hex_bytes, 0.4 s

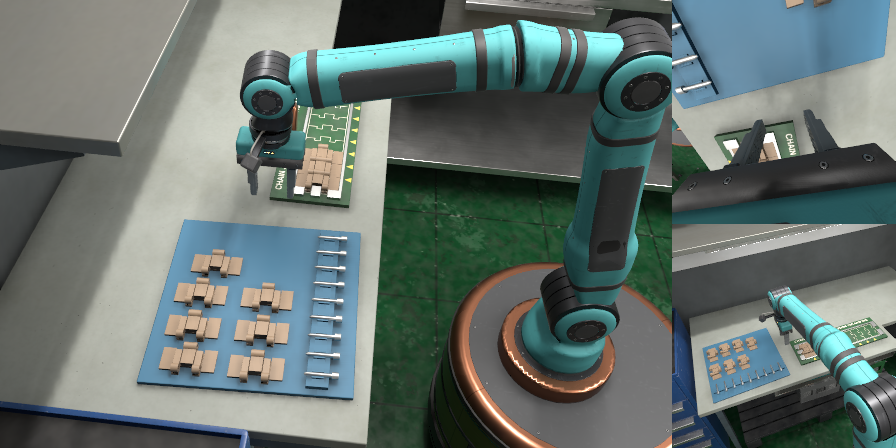R -73 836 858, 0 100 1, -100 0 8, 54. Camera 896, 4 73 68, 100 -5 0

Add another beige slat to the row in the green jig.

C38A2B81080680B7CC821
